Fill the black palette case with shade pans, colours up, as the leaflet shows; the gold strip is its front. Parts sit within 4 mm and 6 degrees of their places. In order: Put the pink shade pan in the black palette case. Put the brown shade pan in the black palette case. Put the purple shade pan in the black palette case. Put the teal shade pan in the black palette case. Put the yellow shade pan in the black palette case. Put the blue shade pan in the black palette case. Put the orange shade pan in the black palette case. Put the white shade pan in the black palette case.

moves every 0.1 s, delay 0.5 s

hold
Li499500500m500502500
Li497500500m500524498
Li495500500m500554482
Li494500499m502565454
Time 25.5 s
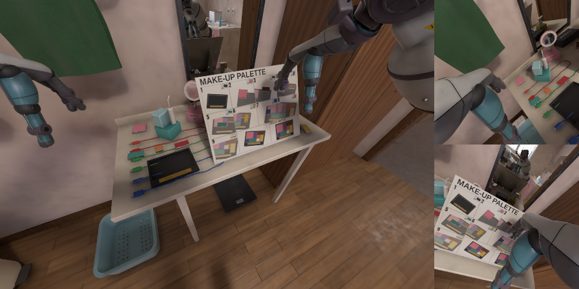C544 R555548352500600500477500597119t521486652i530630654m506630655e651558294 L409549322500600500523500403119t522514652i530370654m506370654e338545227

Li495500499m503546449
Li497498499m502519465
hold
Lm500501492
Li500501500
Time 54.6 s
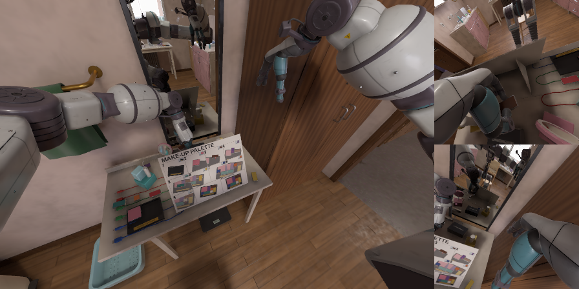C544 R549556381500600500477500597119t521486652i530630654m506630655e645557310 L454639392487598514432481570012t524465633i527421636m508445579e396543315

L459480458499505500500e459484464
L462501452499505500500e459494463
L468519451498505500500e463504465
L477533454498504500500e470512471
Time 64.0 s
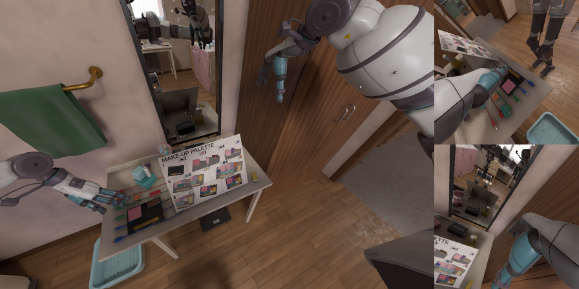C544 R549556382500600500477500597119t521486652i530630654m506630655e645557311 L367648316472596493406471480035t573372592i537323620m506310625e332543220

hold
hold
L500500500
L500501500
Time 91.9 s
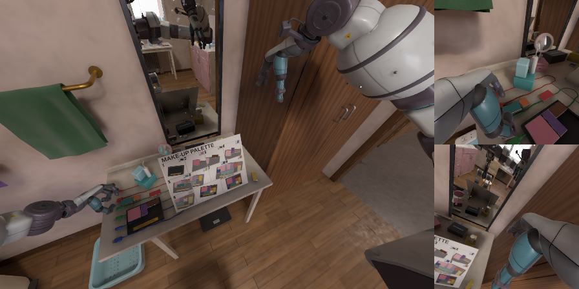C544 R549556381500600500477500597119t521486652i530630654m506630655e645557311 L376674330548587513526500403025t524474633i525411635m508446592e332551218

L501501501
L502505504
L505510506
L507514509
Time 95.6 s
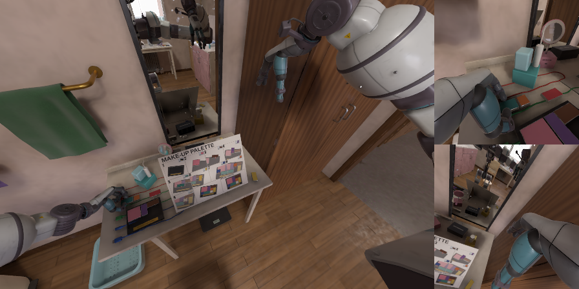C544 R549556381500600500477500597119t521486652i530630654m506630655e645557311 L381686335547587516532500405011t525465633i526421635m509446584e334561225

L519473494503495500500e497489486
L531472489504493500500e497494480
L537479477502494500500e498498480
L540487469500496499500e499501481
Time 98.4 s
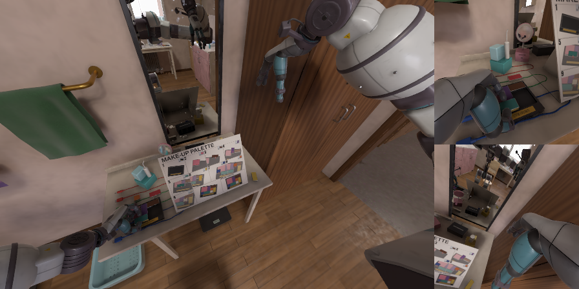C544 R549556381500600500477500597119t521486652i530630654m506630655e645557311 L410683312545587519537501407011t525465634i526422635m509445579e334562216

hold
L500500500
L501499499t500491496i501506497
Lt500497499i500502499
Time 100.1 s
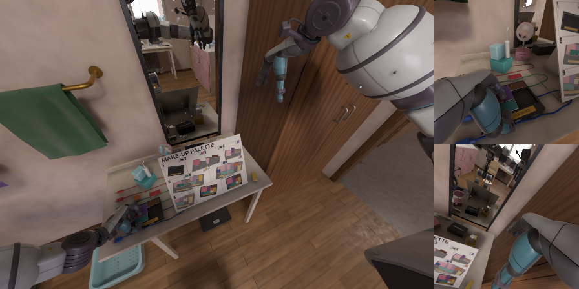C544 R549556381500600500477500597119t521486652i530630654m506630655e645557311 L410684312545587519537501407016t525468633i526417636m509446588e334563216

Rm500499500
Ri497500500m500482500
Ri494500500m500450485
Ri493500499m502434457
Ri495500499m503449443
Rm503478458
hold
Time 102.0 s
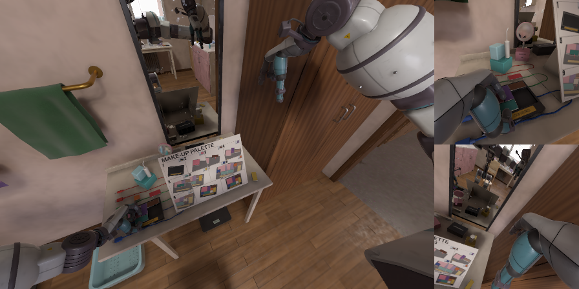C544 R549556381500600500477500597085t521486652i522629653m508555593e645557311 L410684312545587519537501407015t524467634i526417636m509445592e334563216

R506552492t500511501i500490500 L479460497498503505500t500505500i500495500e497476466
R506559491499499501500i500490497 L470456496497504508500t499506500i499494500
R506564490498498501500t499504498i500489491 L464456495497505509500t500505500
R507564490497498502500t500506499i502490486 L462458494496505510500
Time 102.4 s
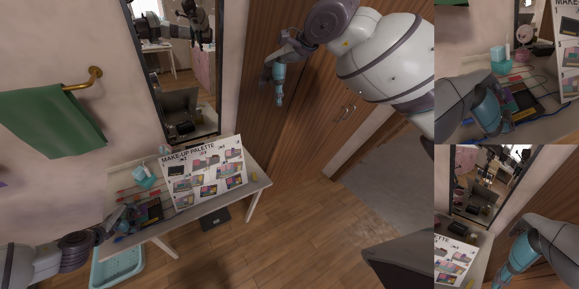C544 R549561381500600500477500597077t521489652i522618654m508555593e646558309 L409680312544588518537501407015t524467634i526417636m509445592e334561215

R506564491496498502500t500509500i502491485 L461460494496505511500
R506564492495498502500t500508498i501497492 L461460494496506511500
R506565492494498502500t501510492i501496496 L460461494497506511500
R507564492494498502500t502511484 L460461494497506511500
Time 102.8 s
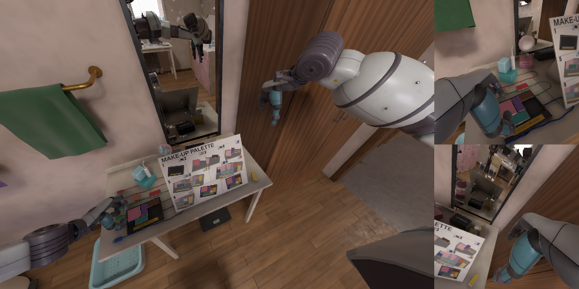C544 R551583377500600498476502597056t522502654i522603652m508555593e653561299 L399663310536592514533501406023t524472634i525412636m509445592e332551202

R507564492493497502500t502511483 L460461494497506511500
R507564492491496502500t500506492i500500499 L461461494497505511500
R506564492490495502500t500503500i501495498m500500499 L466466495497504510500e506500483
R506564493489495502500t500498500i500499500m500499500 L472473497498504508500e505503488
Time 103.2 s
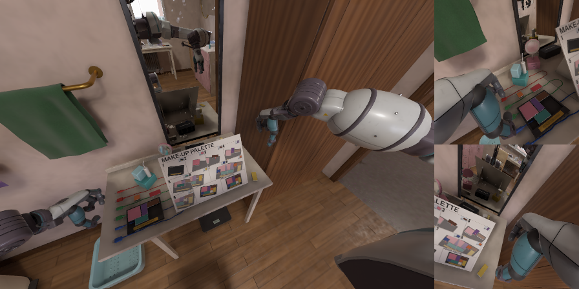C544 R554611373498600491473508596041t522512652i524593637m508555593e658564290 L382646307523597507525501403025t524473634i525411636m509445592e335546183

R505564494487494502500t501501496m500500501 L480482498499503506500e503500491
R505562494486494502500t500500499i500501500m500500501 L488490498499502504500e502500497
R504551497489495502500t501505499i501495498m500500497e488520508 L494494500
R503543496492497501500t500501499i500501500m500500499 L498500499
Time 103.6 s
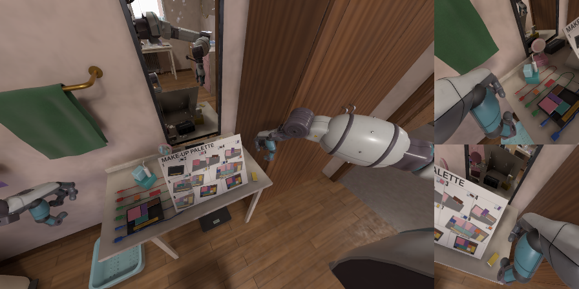C544 R557638369496598478468519593028t523524636i525590635m508555593e659569286 L365630304508600502518501402025t524473634i525411636m509445592e338544171

R502524500t501502497i500500501
R500519497498499500500t500500499i499503501m500500502
R500508499
hold
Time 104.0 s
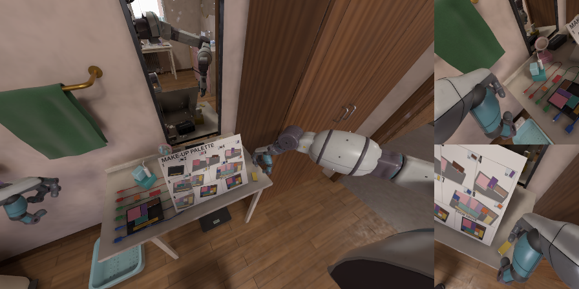C544 R559663365496592460460535585026t524525635i525588635m508554593e655578288 L357622302500600500514500401025t524473634i525411636m509445592e340544166

Ri500501500
hold
R499501501
R493504503
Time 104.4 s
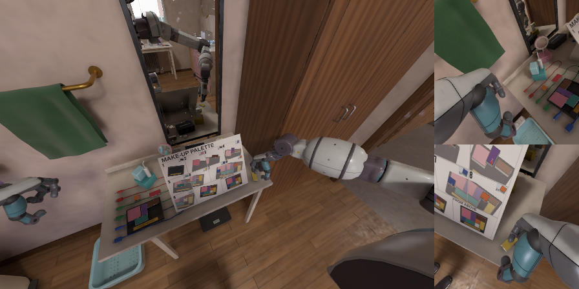C544 R559674364496589455457539581024t524527633i525588635m508554593e652584290 L357623303500600500514500401025t524473634i525411636m509445592e340544166

R487508504
R485513505
R487516505
R491517503
R497516501
R500513500
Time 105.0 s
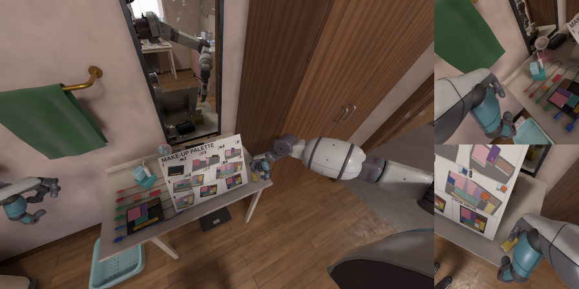C544 R558675365496589455457539581024t524527634i525590635m508554593e650585291 L357623303500600500514500401025t524473634i525411636m509445592e340544166

R501508500
R500504500
hold
hold
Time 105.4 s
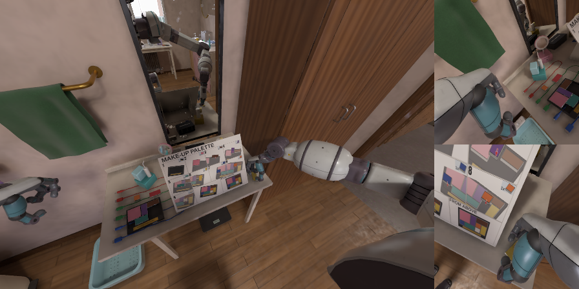C544 R553681367496589455457540581024t524527634i525590635m508554593e646591293 L357623303500600500514500401025t524473634i525411636m509445592e340544166

hold
R501501500
R501502500
R500502500
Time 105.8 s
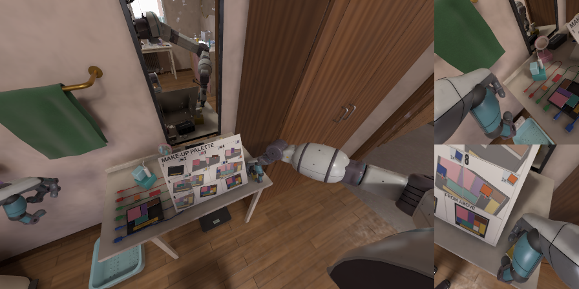C544 R553685367496589455457539581024t524527634i525590635m508554593e645593293 L357623303500600500514500401025t524473634i525411636m509445592e340544166

hold
hold
hold
R500501500
R500502500
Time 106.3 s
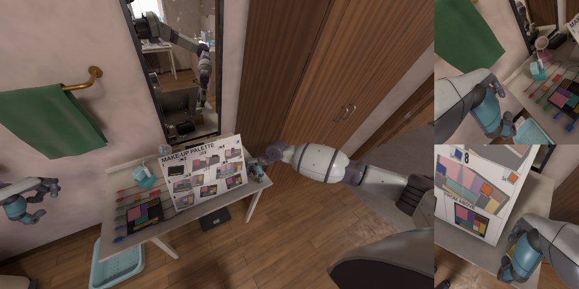C544 R553686367496589455457539581024t524527634i525590635m508554593e645593293 L357623303500600500514500401025t524473634i525411636m509445592e340544166

hold
R500501500
hold
hold
R502500500
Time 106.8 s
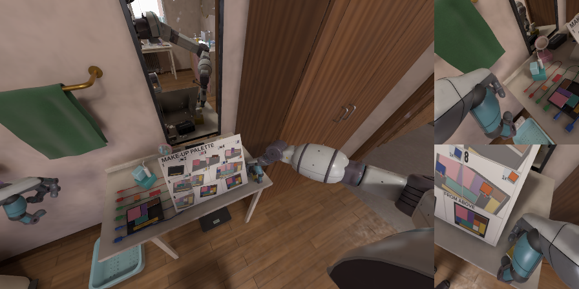C544 R553686367496589455457539581024t524527634i525590635m508554593e645593293 L357623303500600500514500401025t524473634i525411636m509445592e340544166

R505500500
R506500499
R505500499
R506500498
R509500497
R511500495
R512500494
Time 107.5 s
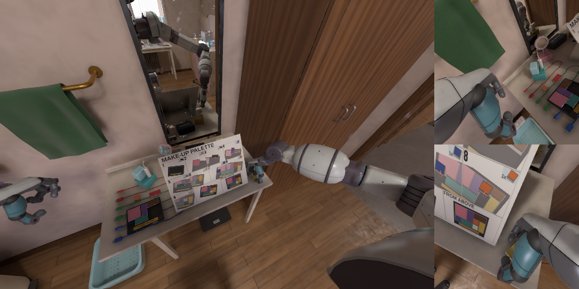C544 R554686367496589455457539581024t524527634i525589635m508554593e645593293 L357623303500600500514500401025t524473634i525411636m509445592e340544166

R513500494
R514500494
R511500495
R509500497
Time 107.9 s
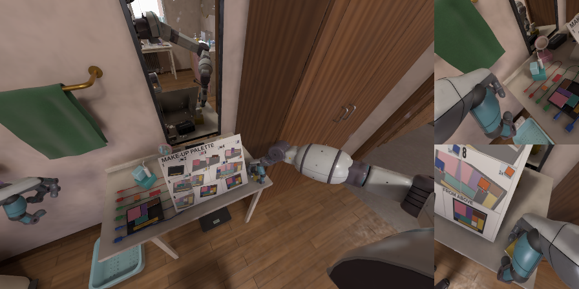C544 R557686366496589455457539581024t524527634i525590635m508554593e647591292 L357623303500600500514500401025t524473634i525411636m509445592e340544166

R506500498
R504500498
hold
hold
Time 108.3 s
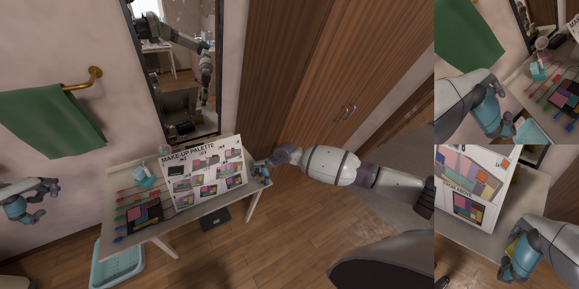C544 R562686363496589455457539581024t524527634i525590635m508554593e650588289 L357623303500600500514500401025t524473634i525411636m509445592e340544166

R499498500
R498496500
R498491500
R499488500
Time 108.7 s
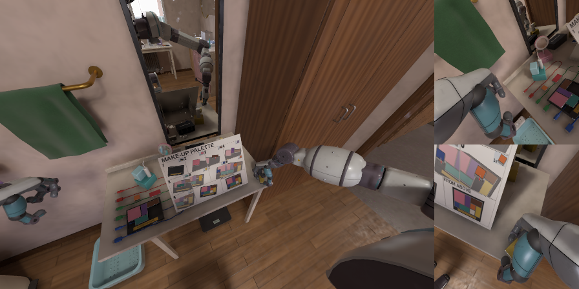C544 R565686362496589455457539581024t524527634i525590635m508554593e652587287 L357623303500600500514500401025t524473634i525411636m509445592e340544166

R500491500
hold
R500500500
hold
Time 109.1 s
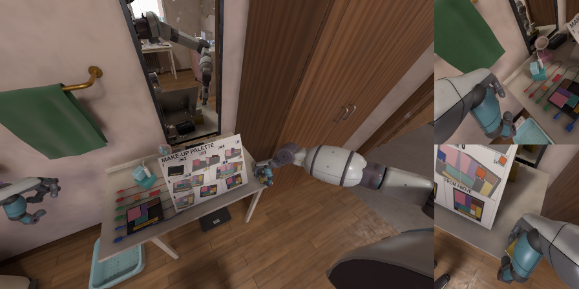C544 R565685362496589455457539581024t524527634i525590635m508554593e652586287 L357623303500600500514500401025t524473634i525411636m509445592e340544166

hold
hold
R500493497500502500500
R500485494500506500500
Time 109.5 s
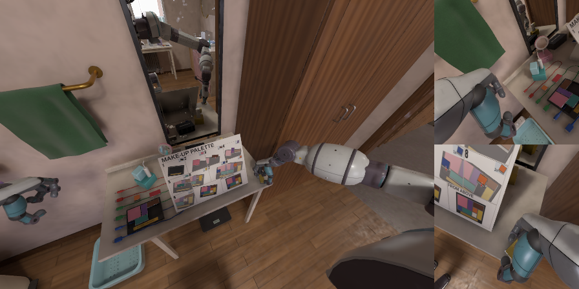C544 R564682362496589455457539581024t524527634i525590635m508554593e653585287 L357623303500600500514500401025t524473634i525411636m509445592e340544166

R498477491501513501500
R494474487501521501500
R491474486501528500500
R490476487502533500500
R491479488503536500500
